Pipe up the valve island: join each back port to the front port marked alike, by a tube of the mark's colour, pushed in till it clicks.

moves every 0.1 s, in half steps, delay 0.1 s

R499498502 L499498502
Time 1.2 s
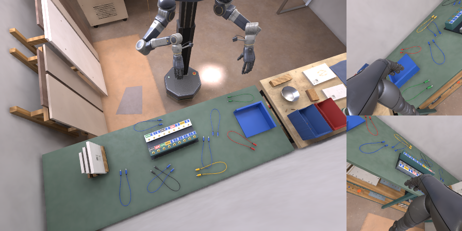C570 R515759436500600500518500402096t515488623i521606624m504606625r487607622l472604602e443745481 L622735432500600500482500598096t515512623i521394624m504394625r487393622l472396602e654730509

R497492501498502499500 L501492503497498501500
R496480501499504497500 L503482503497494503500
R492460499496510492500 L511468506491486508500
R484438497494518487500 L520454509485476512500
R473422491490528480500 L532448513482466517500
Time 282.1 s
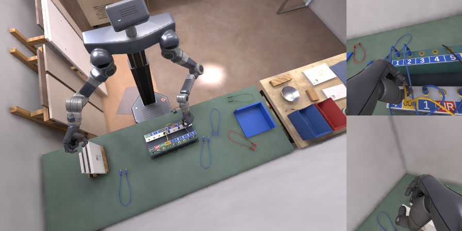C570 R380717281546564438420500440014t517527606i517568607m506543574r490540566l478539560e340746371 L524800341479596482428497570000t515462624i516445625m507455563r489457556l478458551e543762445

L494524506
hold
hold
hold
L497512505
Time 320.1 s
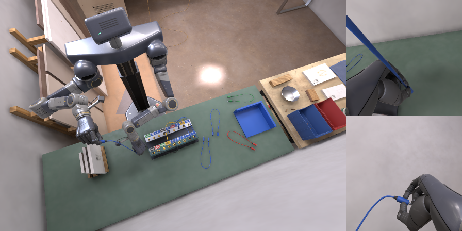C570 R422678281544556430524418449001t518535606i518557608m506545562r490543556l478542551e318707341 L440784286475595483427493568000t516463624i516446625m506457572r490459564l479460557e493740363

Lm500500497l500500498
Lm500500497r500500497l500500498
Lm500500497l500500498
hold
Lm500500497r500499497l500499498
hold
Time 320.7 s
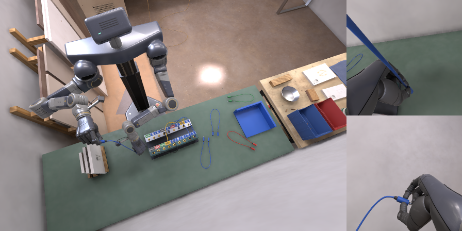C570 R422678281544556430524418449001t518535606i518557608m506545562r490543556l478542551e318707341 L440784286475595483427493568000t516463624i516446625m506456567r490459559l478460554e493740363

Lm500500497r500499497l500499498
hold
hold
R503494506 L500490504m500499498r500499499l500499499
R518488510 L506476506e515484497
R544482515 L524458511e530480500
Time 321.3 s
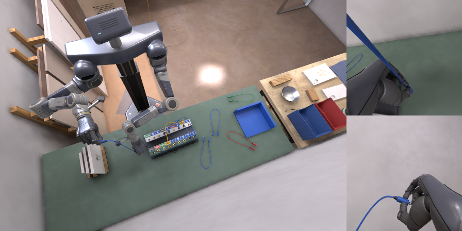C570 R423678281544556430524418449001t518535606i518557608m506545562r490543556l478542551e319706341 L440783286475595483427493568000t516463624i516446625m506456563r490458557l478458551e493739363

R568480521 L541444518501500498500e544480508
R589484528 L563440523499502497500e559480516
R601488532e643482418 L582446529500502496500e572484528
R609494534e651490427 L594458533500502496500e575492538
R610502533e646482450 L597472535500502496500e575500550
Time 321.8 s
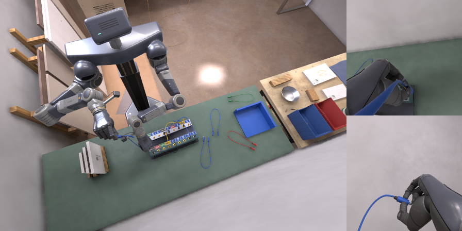C570 R447674287544556430524418449001t518535606i518557608m506545562r490543556l478542551e346696323 L458767291477596482427495569000t516463624i516446625m506455562r490458556l478458551e511734369

R607506533e639480466 L602484535500500496500e573504558
R604510534e637488479 L602494535500500496500e569508565
R604516534e636496490 L602504535500502496500e562512570
R605522532e632504499 L602514535500502496500e555514575
R604530531e626512507 L600526534501500494500e545518577
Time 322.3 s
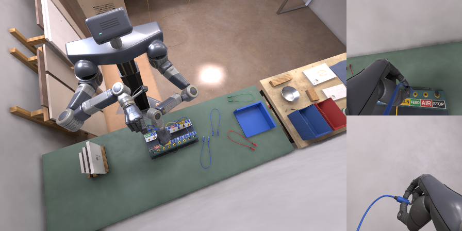C570 R478677296543556430524417449001t518535606i518557608m506545562r490543556l478542551e378691319 L488765300480596482428498569000t516463624i516446625m506455562r490458556l478458551e529737388

R599538531e619522515 L595536534e532522575
R591550529e610532519 L587550532500500496500e523526574
R580562525t501507496i502492495e597540523 L576564528500502496500e512528566
R562568520t500506497i501493496e579544522 L557570520500502496500e501530548
R542566514e560542519 L540570515e494526531
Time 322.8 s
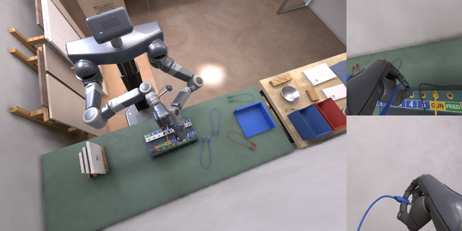C570 R503688302543556430524417449001t518535606i519557608m506545562r490543556l478542551e399694322 L512776307484597482428501570000t516463624i516446625m506455562r490458556l478458551e535742406

R522552510 L520554509e493518512
R506534506 L506534506e494510499
R498516504 L497516505
hold
L495502504501500498500
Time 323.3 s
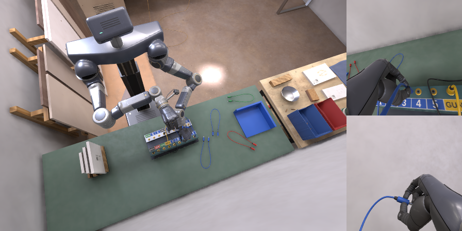C570 R510700304544556430523417449001t517535606i518557608m506545562r490543556l478542551e405701324 L519788309485597482429501570000t516463624i516446625m506455562r490458556l478458551e534748413

hold
hold
L489502499
L485502494
L481506492
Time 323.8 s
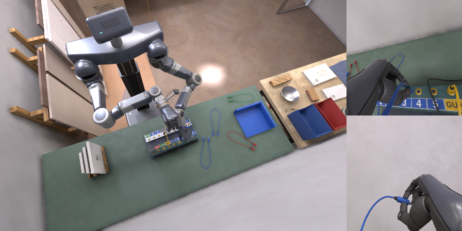C570 R510700304544556430524417449001t517535606i518557608m506545562r490543556l478542551e406700324 L518788309485597482429502570000t516463624i516446625m506455562r490458556l478458551e534748413

L480508491
L484508496
L489506499
hold
hold
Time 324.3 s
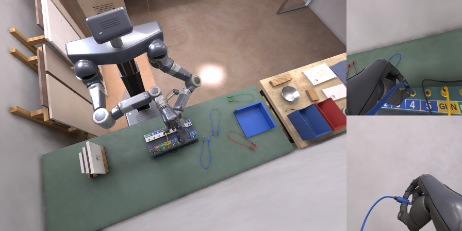C570 R510700304544556430523417449001t517535606i518557608m506545562r490543556l478542551e406700324 L515790307485597483429502570000t516463624i516446625m506455562r490458556l478458551e533749410

R495500504
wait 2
L494504503
L494508503
L494510503
L495512504
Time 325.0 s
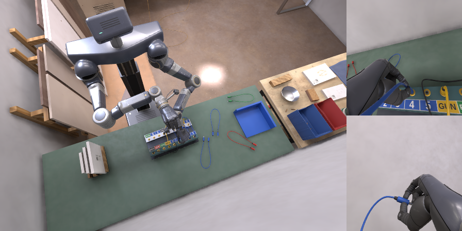C570 R510700304544556430523417449001t517535606i518557608m506545562r490543556l478542551e405701324 L515791307485597482429502570000t516463624i516446625m506455562r490458556l478458551e532749410

L495514504
L495518504501500498500
L495524504
L494528506
hold
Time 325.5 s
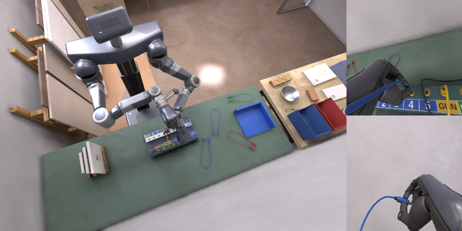C570 R510700304544556430523417449001t517535606i518557608m506545562r490543556l478542551e405700324 L515792307486597481429503570000t516463623i516446625m506455562r490458556l478458551e532751411

L495522504
Le502492483
hold
Lt500492498i502508497m500500501
Lt500495499i501506499r500500501l501501501
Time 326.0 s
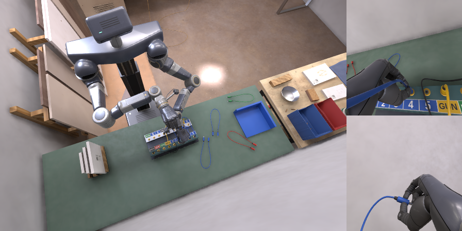C570 R510700304544556430523417449001t517535606i518557608m506545562r490543556l478542551e405701324 L515793307486597481429503570000t516463623i516446625m506455562r490458556l478458551e532750410

L494526506i501505499m500501503r500500502l501501502
L495532509
L494538511t499495499m500501503r500501502l500501502
L493540510
L493526505
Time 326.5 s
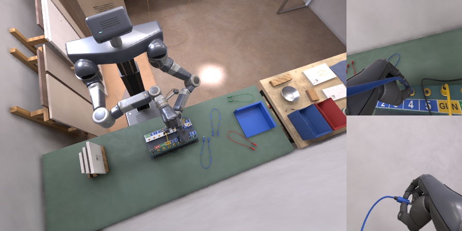C570 R510700304544556430523417449001t517535606i518557608m506545562r490543556l478542551e405701324 L515794307486597481429504570000t517464624i517445625m506456565r490458558l478459553e532751411

L494516503
L493504501
L493494501
L492492502
Lt500492497i501508497m500500501r500500501
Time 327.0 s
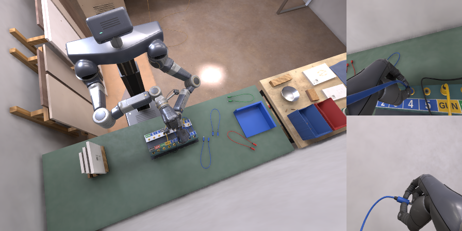C570 R510700304544556430524418449001t517535606i518557608m506545562r490543556l478542551e405701324 L515793307486597483429502570000t515464624i517446625m506456566r490459559l478459554e532750410

Lt501491497i501509497m500499500r500499500
Lt501490497i501510496m500499498r500499499l501500499
Lt501489497i502511496r500499498l501499498
Li502512495m500500497r499499498
Re523538508 Lt501489496m500500498r499499498
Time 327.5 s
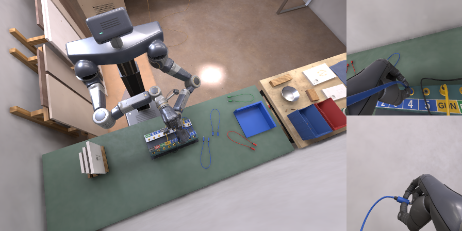C570 R510700304544556430524417449001t517535606i518557608m506545562r490543556l478542551e405701324 L515793307486597482429502570000t515463624i516446625m506455565r490458558l479459553e532750410

Re526562507 Li502513495l500500499
Re529568514 Lt501488496
Re529570518 Lm500500499r500500499
Re527570522 Lt501490497i502511496
Re529552522 Lt501491497i502510496
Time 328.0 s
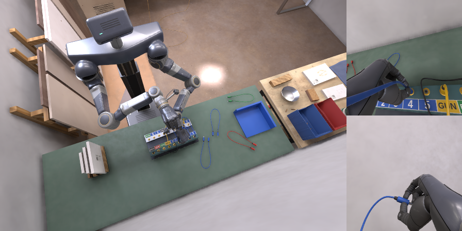C570 R510700304544556430524418448001t517535606i518557608m506545562r490543556l478542551e409718326 L515793307486597482429502570000t515463624i516446625m507455563r490457556l478459551e532750410

Lt501489497i502512496
Lt501493498i501508497
Lt501491498i501509497
Lt501491497i502510496
Li502510497
Lt501492497i501508497m500500501
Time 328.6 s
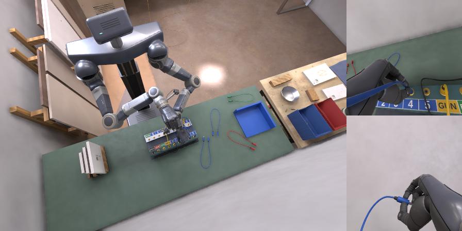C570 R510700304544556430523418449001t517535606i518557608m506545562r490543556l478542551e410721327 L515793307486597482429502570000t515463624i517446626m507455563r490457556l478459551e532750410

R495500502 Lt501499499i500501499m500500502r500502502l501501503
Lt500507500i498491500m500501507r500502506l501502507
Lt500510500i499487500m500503508r500503507l500501505
Lt500511501i499487500m500501508r500501507l500501503
Rt502507497i501494497 Lt500506500i499493500l500500502
L497500505t500502500m500500502r500500502
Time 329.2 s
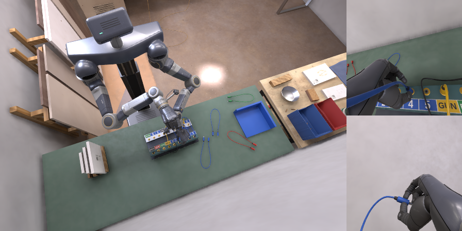C570 R510700304544556430523417449001t517535606i518557608m506545562r490543556l478542551e409721327 L515792307486597482429502570014t515474624i515432625m507457573r490460565l478461557e532750410

L501494507m500499502r500499501l500500502
R493502505 L508480515i500501500
R484508509500500496500 L515460526498502504500e517476514
R469522515498500487500 L523440538493504512500l501500501e522474535
R451538523495500477500 L527422547489506524500e521478553
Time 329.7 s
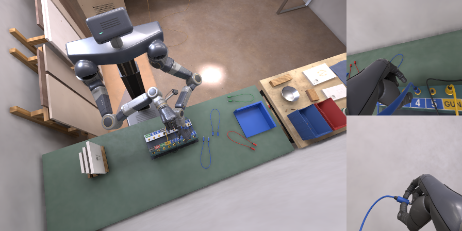C570 R507702305546554430520416449001t518535606i518557608m506545562r490543556l478542551e407724326 L519784312481596480429501571014t515474624i515433625m507456574r490460566l478461559e536747417

R436554529493500467500t501508496i501493496 L522408548484510534500e518484560
R428568531492500457500t502509495i502491495 L508400548480512541500e508492557
R429580530490498451500t501511494i502490494 L488400543477514547500e498502542
R435590528491498450500t502513493i503488493 L464402533475516550500e492512523
R444598524491500450500t502514492i503487492 L442412523474516552500e486522504
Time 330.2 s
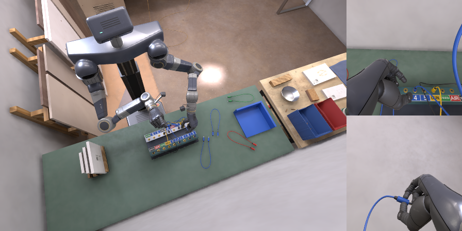C570 R492718311562529427489412454001t517535605i519557608m506545562r490543556l478542551e393743328 L520759322448579468438491578014t515474624i515433625m507456574r490459566l479461560e537746434

R455604521491500450500t502515491i503486491 L422426514476514553500
R465604518492498452500 L415444506479514548500
R474596513492498459500t502517491i503484491 L413466501481512540500
R484578509493500471500 L426484498486508529500
R489552508496500482500t502515492i503485492 L448498499492506519500
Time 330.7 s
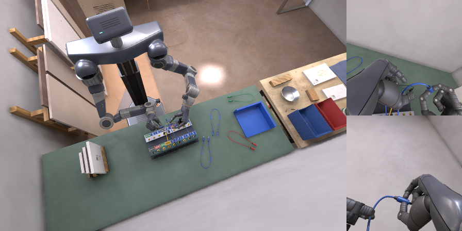C570 R483742316568496427452422460001t517535606i519556608m506545562r490543556l478542551e384761339 L499741324417542463454485587014t515474624i515433625m507456574r490459566l479461560e529757436

R493530505499500490500t502514493i502487492 L468504501495504509500e495506484
Rt502512493i502488493 L483504502
Rt502508496i502493496
R495500502
hold
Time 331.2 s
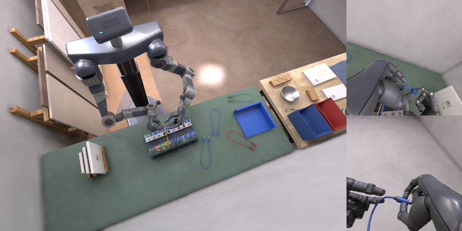C570 R482748316568490427447425461001t518535606i520557608m506545562r490543556l478542551e386764343 L494741323414536464456485589014t515474624i515433625m507456574r490459566l479461560e525761435

hold
hold
R496502503 L494504503
hold
R496500503
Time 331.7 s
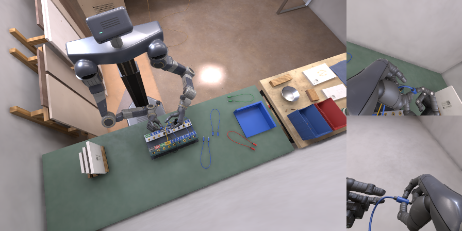C570 R482748316568490427447425461001t518535606i520557608m506545562r490543556l478542551e386764343 L493741323414536464456485589014t515474624i515433625m507456574r490459566l479461560e525761435

hold
L495502502
hold
L490504501500498500500
L482506499499498502500
L477508496497498501500
L475510496497498501500
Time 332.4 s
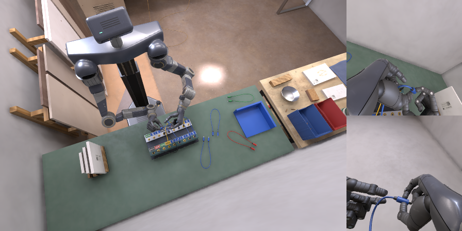C570 R482748316568490427447425461001t518535606i520557608m506545562r490543556l478542551e386764343 L492742323414535463456485588014t515474624i515433625m507456574r490459566l479461560e524762435

L475510496
L477510496
L480508498
L485506499m499500500
L488504500
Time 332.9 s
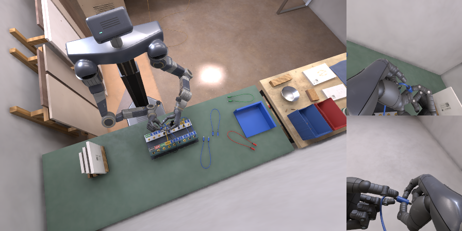C570 R482748316568490427447425461001t518535606i520557608m506545562r490543556l478542551e386764343 L487744321414534461455486588014t515474624i515433625m507456574r490459566l479461560e521765434

hold
Lm500501500
hold
hold
hold
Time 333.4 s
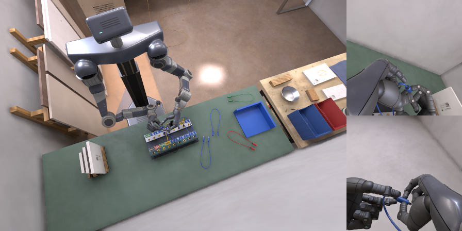C570 R482748316568490427447425461001t518535606i520557608m506545562r490543556l478542551e386764343 L487744321414534461455486588014t515474624i515433625m506457574r490459566l479461560e521765434

hold
hold
hold
hold
Lt500496500i500505500
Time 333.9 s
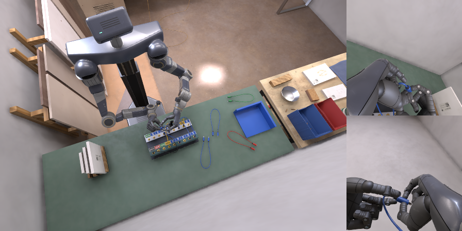C570 R482748316568490427447425461001t518535606i520557608m506545562r490543556l478542551e386764343 L487744321414534461455486588014t515474624i515433625m506457574r490459566l479461560e521765434

L494500503
Lt500496500i500505500m500499500
Lt500496500i501505500
Lt500496500i501505500
Lt500496500i501505500
